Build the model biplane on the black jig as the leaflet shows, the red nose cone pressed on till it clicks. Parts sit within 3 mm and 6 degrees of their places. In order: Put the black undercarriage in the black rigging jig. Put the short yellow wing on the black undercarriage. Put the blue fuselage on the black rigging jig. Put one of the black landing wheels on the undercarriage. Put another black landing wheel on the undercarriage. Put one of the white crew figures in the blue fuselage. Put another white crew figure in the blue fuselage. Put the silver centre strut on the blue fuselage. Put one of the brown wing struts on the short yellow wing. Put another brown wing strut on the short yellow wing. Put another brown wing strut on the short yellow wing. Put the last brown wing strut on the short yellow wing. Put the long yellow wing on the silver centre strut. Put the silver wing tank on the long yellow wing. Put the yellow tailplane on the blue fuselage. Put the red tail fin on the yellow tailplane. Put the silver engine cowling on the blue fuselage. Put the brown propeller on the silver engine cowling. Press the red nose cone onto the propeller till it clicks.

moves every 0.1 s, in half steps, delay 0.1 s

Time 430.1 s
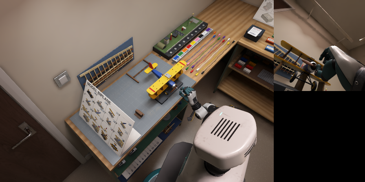C555 R558775441429497571504400499007t518531607i518563608m507543573r490540565l478540558e615739371

Ri500501501r500500501l501500501
Rt500495507i499508510m499502508
Rt500480517i500524517m498511532l500499501
Rt500466517i502536514m499539548
Rt499465510i505530506m500553542
Rt498475501i506516500m502550520
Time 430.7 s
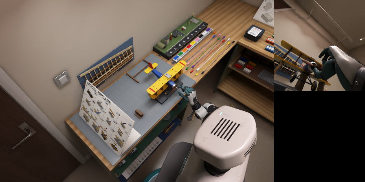C555 R558775441429497571504400499057t518506624i518593626m505564616r490540566l478539559e615739371

Rt498487498i504508499m501530503
Rm501514499
Rt499498499i501503499
R500496498500500502500t499511501i501486501m500488500
R504492497499500504500t499517501i500485501m500488500
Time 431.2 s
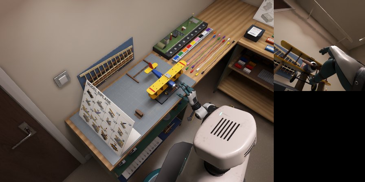C555 R558775441429497571504400499096t515488623i523605624m506606625r490540566l478539559e615739371

R509486496496502511500t500516501i500486501m500489500
R515480495495504519500t500513500i500489500m500488500
R523474492495506525500t500514500i500488500m500488500
R531470490492506532500t500514500i500489500m500488500
R535464490490508536500t500512500i500488500m500488500
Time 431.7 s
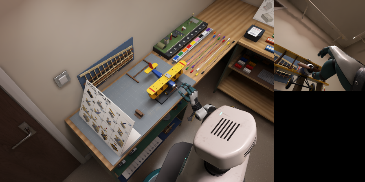C555 R562771440432489573518402502056t515512624i524582626m506585626r490540566l478539559e617739368

R537464489491508540500t500510500i500488500m500488500
R537464491491508540500t500507500i500494500m500488500
R535466493491508540500t500502500i500495500m500494500
R532468496492508542500t500499500i500499500m500499500
R527472501493508542500t500503499i500496499m500498499r500500499
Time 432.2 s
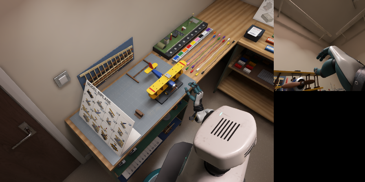C555 R572762439443475578550414509031t515524624i524569626m506569626r490540566l478539559e620738364

R522476508493508542500t500502500i500499500m500499500r500501500
R517478513493508540500t500503499i500498499m500497499l501500500
R513480518493506540500t501506499i500497499m500496499r500501498l501501498
R511484518495506540500t500500501i500501500m501500500r500500501l501500500
R511488518495508542500t500499501m500501501r500499501
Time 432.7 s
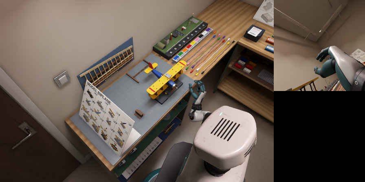C555 R578757442459463583577437510023t515528623i524566624m506566624r490541565l479540558e619740363

R511490516493508542500m500502501
R513492514493508542500t500499500
R513496514495506542500
R512500512495506542500
R510502512495506540500
